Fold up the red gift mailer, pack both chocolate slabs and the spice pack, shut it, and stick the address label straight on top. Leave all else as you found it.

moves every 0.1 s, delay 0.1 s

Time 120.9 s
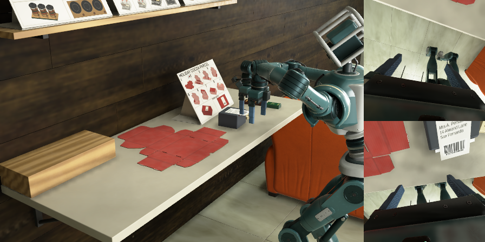C520 R576672772500600500554500584110e638631812 L575654688500600500554500584110e592596615

hold
R500498500 L500498500
R500493500e500493500 L500493500e500493500
R500485500e500485500 L500485500e500485500
R500479500e500480500 L500479500e500480500
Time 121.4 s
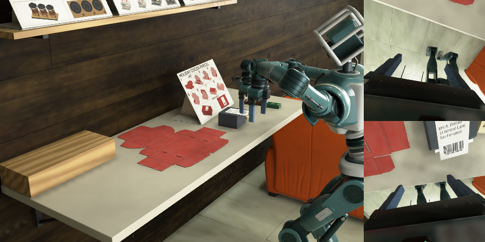C520 R576670772500600500554500584110e638630812 L575651688500600500554500584110e592595615

R500475500e500477499 L500475500e501478500
R500475500e500477499 L500475500e501478500
R500479500e500479500 L500479500e500479500
R500481500e500480500 L500481500e500480500
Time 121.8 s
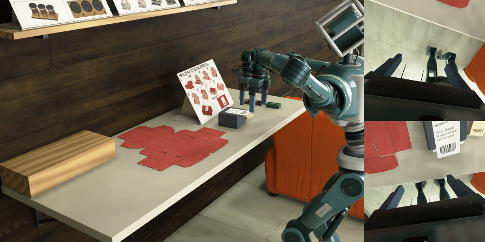C520 R576659772500600500554500584110e638620811 L575641688500600500553500584110e592585615

R500481500e500480500 L500481500e500480500
R500480500e500480500 L500480500e500480500
R500480500e500480500 L500480500e500480500
R500481500e500481500 L500481500e500481500
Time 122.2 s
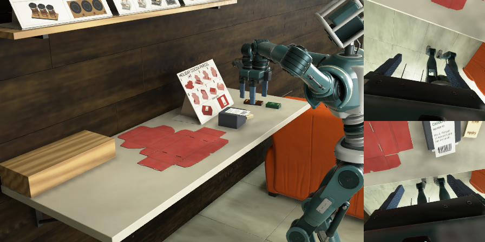C520 R576650772500600500554500584110e638611812 L575632688500600500553500584110e592576615

R500482500e500482500 L500482500e500481500
R500481500e500481500 L500481500e500480500
R500484500e500482500 L500484500e499481500
R500491500e500487501 L500491500e498487500
